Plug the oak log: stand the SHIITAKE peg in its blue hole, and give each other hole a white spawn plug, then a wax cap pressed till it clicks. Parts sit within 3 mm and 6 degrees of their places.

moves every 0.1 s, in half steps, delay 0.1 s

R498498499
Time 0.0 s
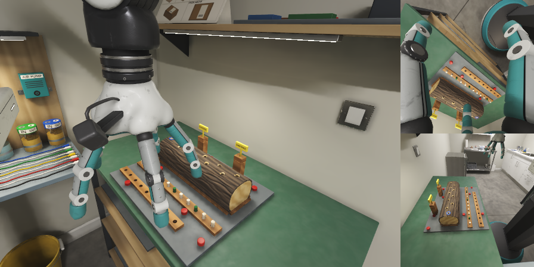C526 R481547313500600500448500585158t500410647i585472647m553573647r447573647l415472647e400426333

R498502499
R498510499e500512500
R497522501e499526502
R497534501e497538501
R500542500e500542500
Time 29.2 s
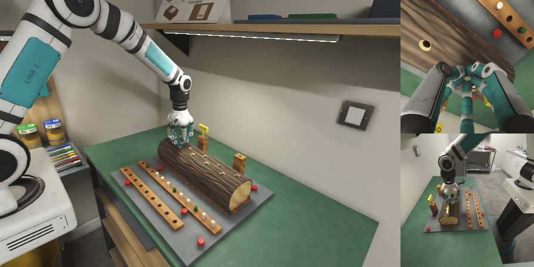C526 R485603444501600500459500591008t500488646i512496646m507510646r493510646l488496645e432484376

Rt500499500m500501500r500501500
Ri501500500m500501500r499501500l499500500
Rt500497500i503499500m502502500r498502500l497499500
Rt500493500i507498500m504506500r496506500l494498500
R500492496t500492500i508498500m505507500r495507500
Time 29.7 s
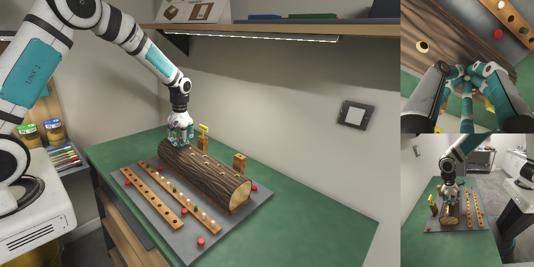C526 R485604444501600500459500591012t500485646i514495646m508511646r492511646l486495646e432485377

R498476495t500492501i505498501m504505501l496499501
R489472487t500498501i502499501m502502501r498502501
R478482474500504500500r500500501
R464500457499508502500t500502500
R450514445502512501500
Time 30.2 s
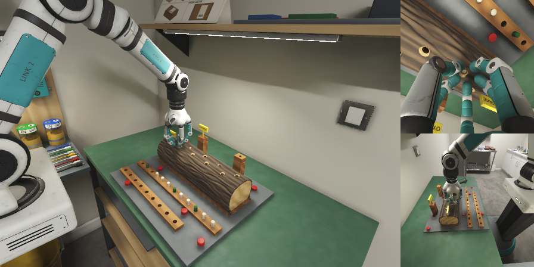C526 R482600441501600500461500592026t500478647i520493647m512517647r487517647l481494647e430482374

R442528439502516501500
R442536436500516500500
R446546441499516502500
R454552447499514502500
R468552462500510500500
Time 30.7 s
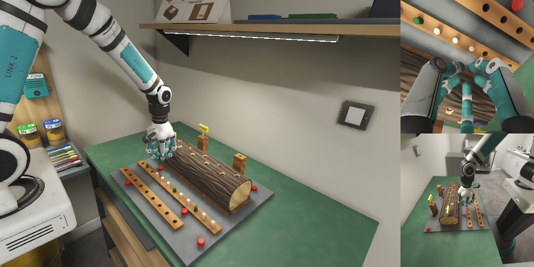C526 R467610425500600500474500597025t500479647i520493647m512517647r488517647l481494647e423476367

R484546480500506500500
R493530492
hold
hold
R500500496
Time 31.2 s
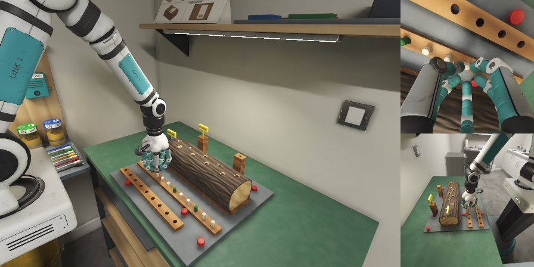C526 R463619422500600500478500598025t500479647i520493647m512517647r488517647l481494647e425478369

R502512496
R501524498500502500500
R501528498
R499526497t500502500i498501500m499499500r501499500l502501500
R499516497t500505500i495502500m497496500r503496500l505502500
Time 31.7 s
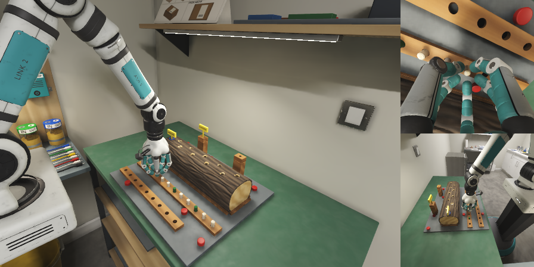C526 R464624422500600500479500598025t500479647i520493647m512517647r488517647l481494647e427480372

R499506497t500508500m495493500
R499500497t500505500i495502500m497496500r503496500l505502500
Rt500505500i495502500m496495500r503496500l505502500
Rt500503500i495502500r503496500l505501500
Rt500503498i495501497m497496497r503496497l504501497
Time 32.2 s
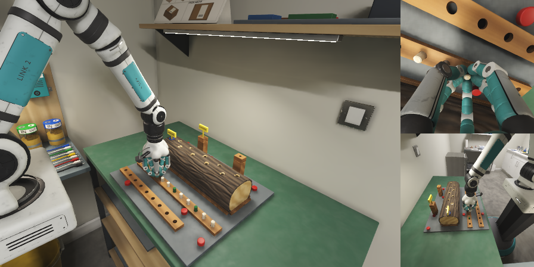C526 R464626422500600500479500598011t500487647i513496647m508511647r492512647l487496647e428481373

R499496497t500507496i491503494m494491494r506492494l509503494
R499484497t500510493i486504490m491487490r508488490l514505490
R496468500i487504492m491488491r508489492
R493454512
R497444526t500509495i488504493
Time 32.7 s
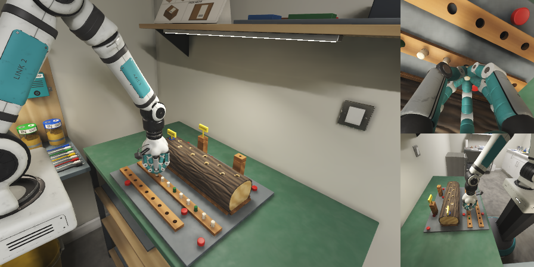C526 R463621422500600500479500598007t500489645i511496645m507509646r493509645l489496645e426479371

R515434538
R539424545
R558424543505500496500
R567430539510500490500
R575438534511500488500
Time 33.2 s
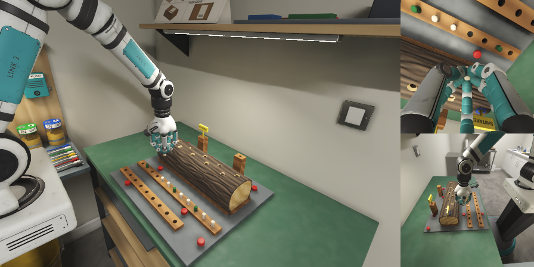C526 R472603433502600502479498598007t500489645i511496646m507509646r493509645l489496645e423477368

R583446532510500490500
R589462529501500498500
R588480523492500507500
R567506514490500510500
R539524503492500510500
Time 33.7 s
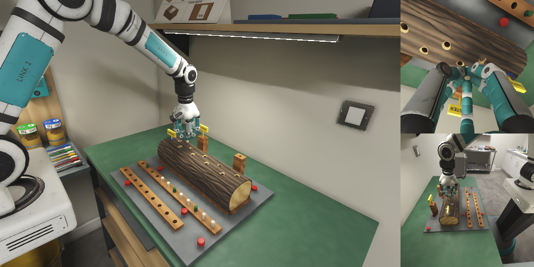C526 R495593442504600503479498598007t500489645i511496646m507509646r493509645l489497645e431481371

R515518497
R503504495499500502500
Rr507490493l513503493
hold
R500502500
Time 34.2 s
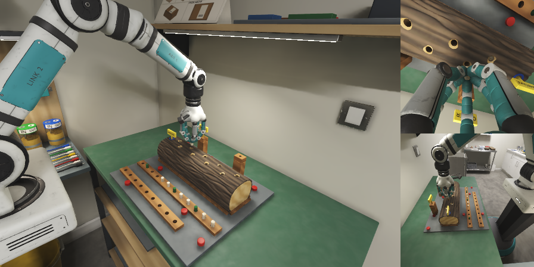C526 R498596442500600500479500598007t500489645i511496646m507509646r493509645l489497646e437486375

R500514500
R499528497t500507496i491503495m494491494r505493495l510503494
R499534497t500502499i497501498m498497498r502497498l503501498
R499532497t500499500i501500500m500501500r500501500l499500500
R499518497
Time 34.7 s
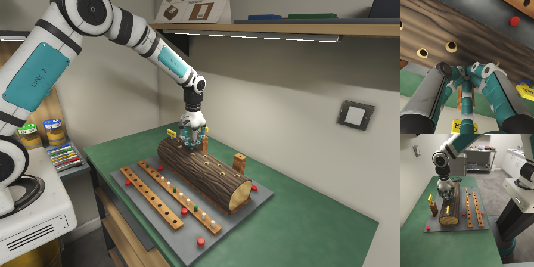C526 R498603442500600500479500598008t500488646i511496646m507510646r493510646l488496646e438488377

Rt500499500m500501500r500501500
Ri501500500m501501500r499501500l499500500
Rt500497500i503499500m502503500r498502500l497499500
Rt500493500i507498500m505506500r496505500l493497500
R500488496t500491500i508497500m505507500l492497500
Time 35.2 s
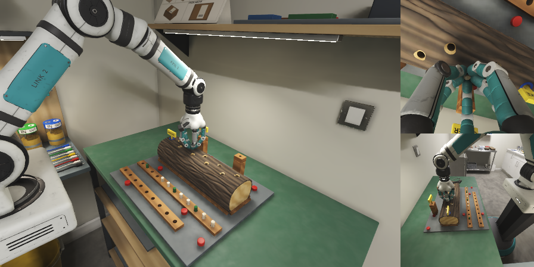C526 R498604442500600500479500598012t500486645i513496646m508511646r491512646l487496646e439488378

R498468495t500491501i508497501m505507501r496505501l491497501
R486462483t500497501i503499501m502503501r499502501l497499501
R470472467t500501501i500500501m500500501l500500501
R451492448
R438512434
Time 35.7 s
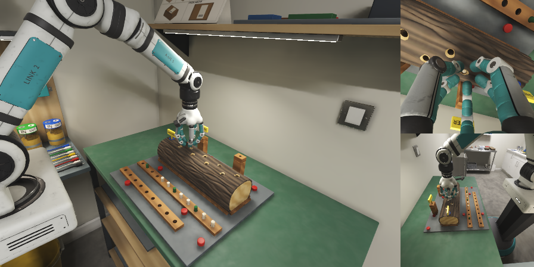C526 R493598438500600500479500598026t500479647i520493647m513517647r488517647l479493647e435484374

R430530427
R429542426
R434550429
R440558435
R455560453
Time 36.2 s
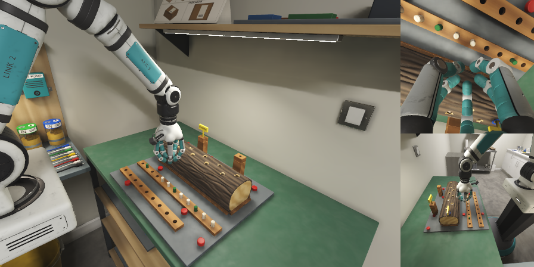C526 R475609419500600500479500598025t500480647i520493647m512517647r488516647l480494647e426476364

R476554473
R491536488
R498514495
hold
hold
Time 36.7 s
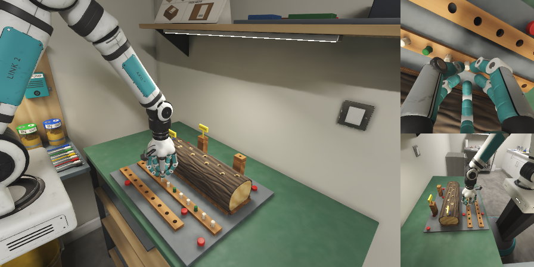C526 R470619414500600500479500598025t500480647i520493647m512517647r488516647l480494647e427477366

R499500497
R499512497
R501524498
R501528498
R499526497t500502500i498501500m499498500r501499500l502501500
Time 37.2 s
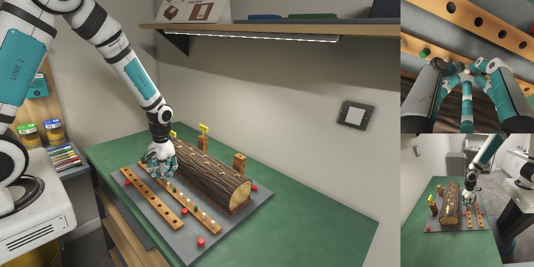C526 R470622414500600500479500598025t500480647i520493647m512517647r488516647l480494647e429478368

R499516497501500498500t500505500i495502500m497496500r503496500l505502500
R499506497t500505500m497496500
Rt500505500i495502500m496496500r503496500l505502500
Rt500505500i495502500m496495500r503496500l505502500
Rt500505500i495502500r503496500l505501500
